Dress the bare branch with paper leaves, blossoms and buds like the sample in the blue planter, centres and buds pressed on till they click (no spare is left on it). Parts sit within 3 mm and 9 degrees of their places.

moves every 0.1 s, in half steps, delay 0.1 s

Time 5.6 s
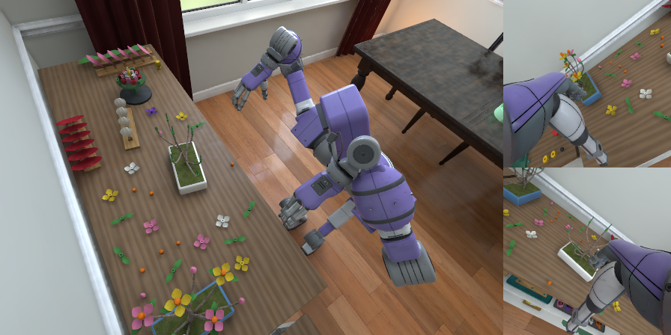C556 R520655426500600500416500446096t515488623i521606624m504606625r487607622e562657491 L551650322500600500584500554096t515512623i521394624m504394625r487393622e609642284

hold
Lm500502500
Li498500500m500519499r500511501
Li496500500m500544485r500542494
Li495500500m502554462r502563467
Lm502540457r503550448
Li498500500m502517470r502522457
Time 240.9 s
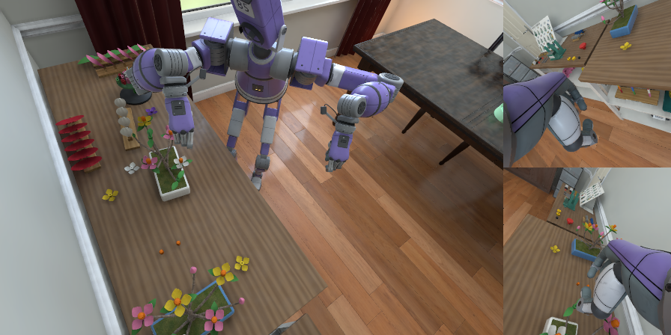C556 R471650371501600495523495403009t518530606i517564608m507543574r490540566e423649438 L590680379500600500515500599009t517470606i518436607m507457574r490459566e651646451

R425508479501504496500t499490500i499510499
R409514477503506495500
R402522480504506493500
R403530484501506494500i500501500
R405542487501508494500
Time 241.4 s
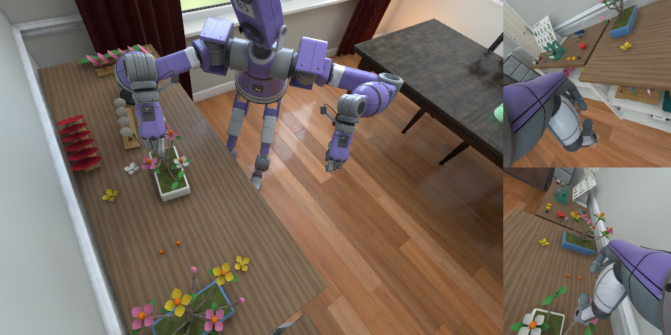C556 R450652365506600497519496402025t517519607i517575607m507543574r490540566e419651444 L590680379500600500515500599009t517470606i518436607m507457574r490459566e651646451

R406548489501510494500
R410556492501510494500
R415560495501510496500
R419566496501510496500e486518528
R425570497501510494500
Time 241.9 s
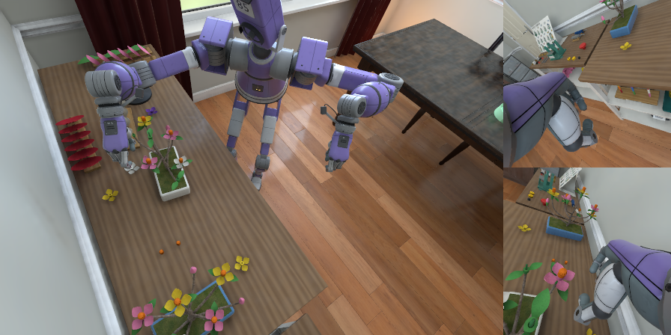C556 R426666363512599497511496401026t517519607i517576607m507543574r490540566e414657451 L590680379500600500515500599009t517470606i518436607m507457574r490459566e651646451

R425576497501510494500
R431578498501512494500
R435582499501512494500
R439584500501514494500
R445588499501514494500
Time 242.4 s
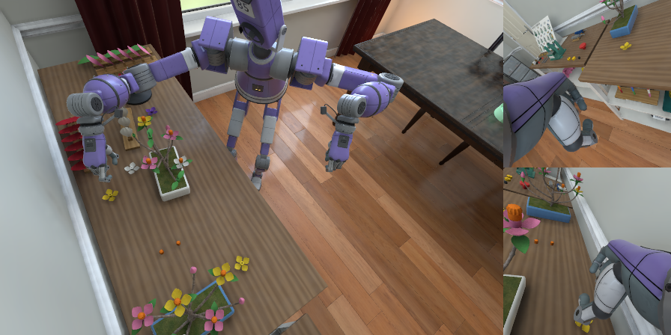C556 R406687362517598497501497400026t517519607i517576607m507543574r490540566e413663455 L590680379500600500515500599009t517470606i518436607m507457574r490459566e651646451

R447592497499516494500
R456590497499516494500
R464588497499518494500
R476574497499516496500
R488554498501512496500
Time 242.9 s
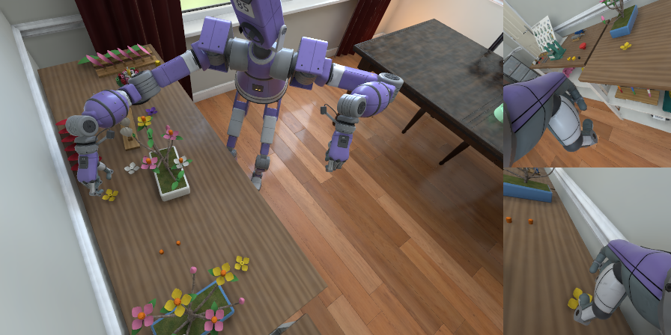C556 R393711361524597495485498401026t517519607i517576607m507543574r490540566e416671454 L590680379500600500515500599009t517470606i518436607m507457574r490459566e651646451

R496528499500508498500
R500508498
hold
R500500500
R500502500
R500516500
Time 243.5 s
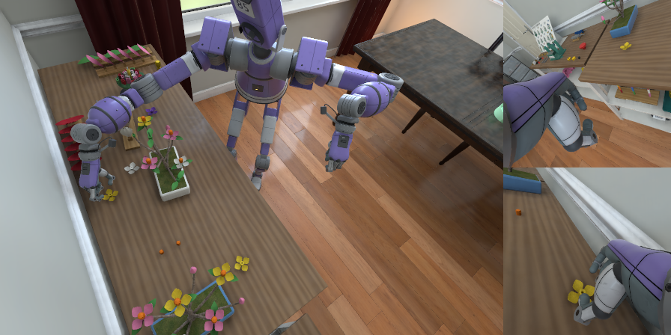C556 R392719361525597493480498402026t517519607i517576607m507543574r490540566e417673454 L590680379500600500515500599009t517470606i518436607m507457574r490459566e651646451

R500530500
R500536500
R500532500
R500528498
R500522498
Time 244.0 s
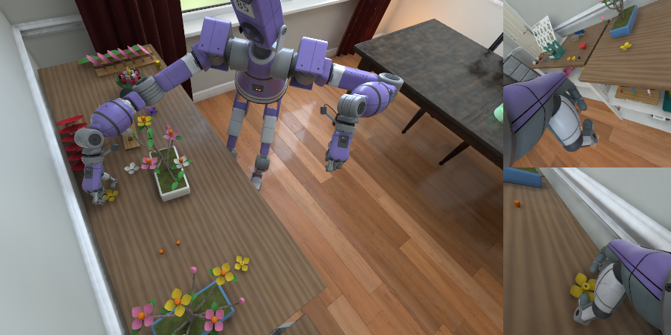C556 R392726361525597493480498402026t517519607i517576607m507543574r490540566e419676453 L590680379500600500515500599009t517470606i518436607m507457574r490459566e651646451

R500512500
hold
hold
Rt500503500i500498501
Rt500505500i500495501
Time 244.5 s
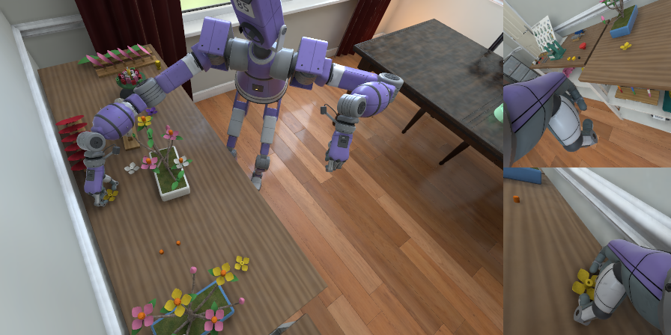C556 R392729361525597493480498402026t517519607i517576607m507543574r490540566e420677452 L590680379500600500515500599009t517470606i518436607m507457574r490459566e651646451

Ri500495500
Ri500495500
Rt500498499i500498499
Rt500499499m500500498r500500498
Rt500501499i500497499m500500497r500500497
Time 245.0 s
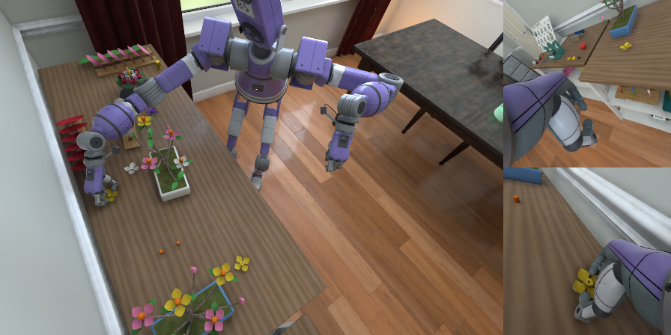C556 R392728361525597493480498402021t517521606i517570608m507543574r490540566e420677452 L590680379500600500515500599009t517470606i518436607m507457574r490459566e651646451

hold
Rm500500498r500501498
Rt500501500r500501498
Rm500500499
R500498500
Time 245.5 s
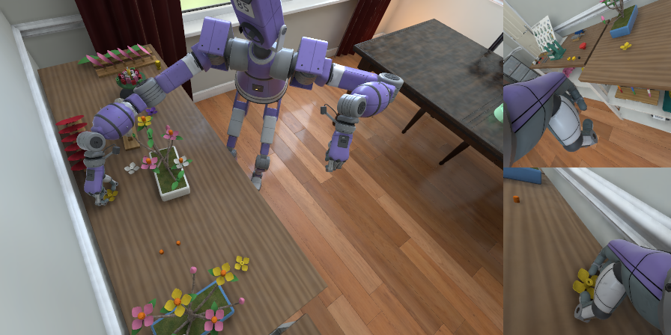C556 R392728361525597493480498402020t517522606i517570608m507543570r490541562e420677452 L590680379500600500515500599009t517470606i518436607m507457574r490459566e651646451

R502478502e487488512
R504452503500502502500
R507426507500504502500
R512414513502506502500
R519404518502508502500
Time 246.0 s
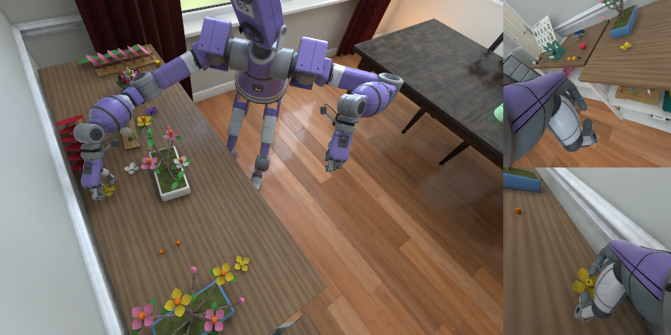C556 R393717362524597493477498403020t517522606i517570608m507543570r490541561e416674456 L590680379500600500515500599009t517470606i518436607m507457574r490459566e651646451

R526400522502510502500
R531402527501512504500
R535404528501512504500
R539406528502512502500
R543408527502512502500
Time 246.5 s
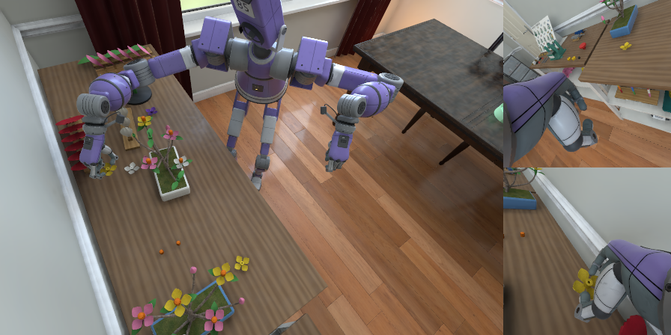C556 R401690369518598491467498406020t517522606i517570608m507543570r490541561e409666466 L590680379500600500515500599009t517470606i518436607m507457574r490459566e651646451

R549412528502514502500e490464508
R555412530502514502500
R557418530504514503500
R562422527504514503500
R570426527504516503500
